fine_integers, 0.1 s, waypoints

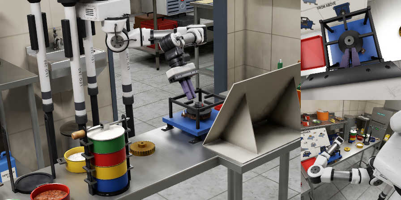R 759 -122 121, 52 -9 -85, -17 -98 0, 8. Camera 1888 -1534 760, -65 68 -34, 74 67 -5
75907,-12182,12096,29610,-2580,8520,771

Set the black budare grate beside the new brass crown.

75887,-12494,15783,29542,-2560,8688,0
